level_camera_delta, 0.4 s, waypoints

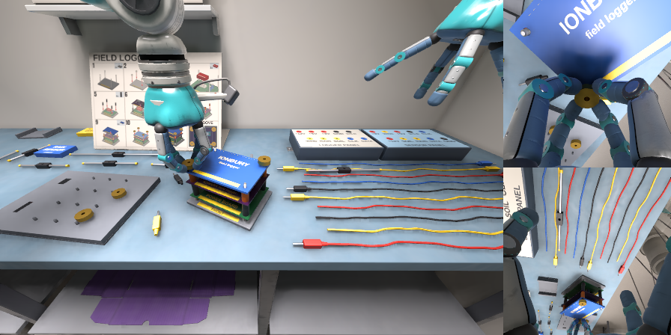R 301 60 307, -15 99 -2, -56 -10 -82, 116, tips 0 -65 123, 96 0 109, 0 65 123, -96 0 109. L -114 163 255, -1 100 0, 93 1 -36, 19, tips 0 16 123, 17 0 122, 0 -16 123, -16 0 123. Base. Head 0 34. Camera 265, 0 57 82, 100 0 0

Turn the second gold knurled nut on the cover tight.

R500500500500500500499i500500500m500500500r500500500 L501500500499603500485t500488494i482500491m500518490r519500490 B500500500
